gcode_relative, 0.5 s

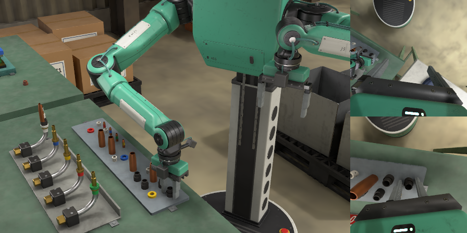R 554 -3 14, 0 0 -100, 13 99 0, 36. L 426 283 331, 0 0 -100, 0 100 0, 110. Base. Camera 1501 606 884, -75 -47 -47, -52 85 -1

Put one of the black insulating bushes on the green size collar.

T1 G91 G1 X-0.2 Y0.5 Z-0.2 A0.0 B0.0 C0.0 S0.0
